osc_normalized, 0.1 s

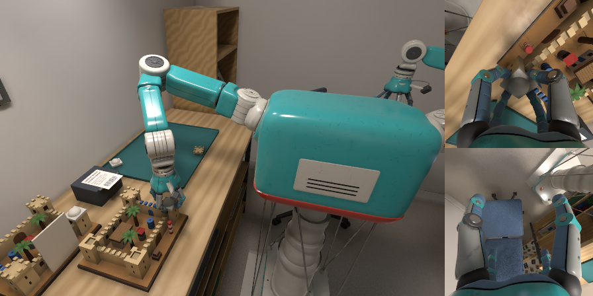R 344 -240 261, 0 0 -100, 0 100 0, 126, tips 0 -73 123, 72 0 123, 0 72 123, -72 0 123. L -201 449 91, 0 1 -100, -100 3 0, 39, tips 0 26 123, 26 0 123, 0 -26 123, -26 0 123. Base. Camera -661 158 632, 81 22 -54, 27 -96 1

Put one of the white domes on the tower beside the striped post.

[0.000, 0.000, 0.000, 0.000, 0.000, 0.000, -1.00, 0.000, 0.000, 0.000, 0.000, 0.000, 0.000, 0.000, 0.000, 0.000, 0.000, 0.000, 0.000, 0.004, 0.000, 0.004, 0.000, 0.000, 0.000, 0.35, 0.000, 0.035, 0.009, 0.050, 0.000, 0.012, 0.000, -0.051, 0.013, -0.051, 0.000, 0.013, 0.000, 0.000, 0.000]
